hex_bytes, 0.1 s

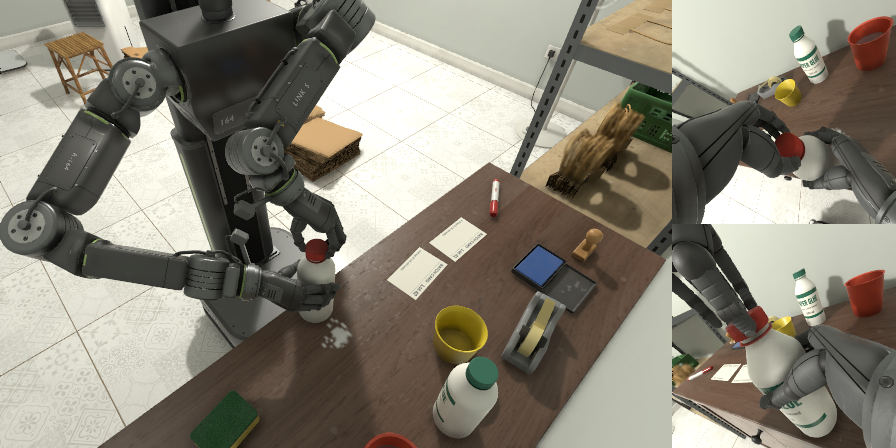R -27 625 450, 67 38 63, 69 0 -73, 66, tips 12 0 106, 17 82 106, 3 75 106, -11 76 102, -24 78 91. L -31 544 447, -3 100 -3, -98 -3 20, 32, tips 13 -18 104, 18 -62 105, 3 -63 105, -10 -57 102, -23 -59 92. Camera 1536, 1 73 68, 100 -1 0

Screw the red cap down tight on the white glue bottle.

8008008008008008005E78008008008008008008008008008008008008008008007FF8087FF7FE7FC847CB08097CC7DD7FF8277F37FF81A7F98008148007FF80D800
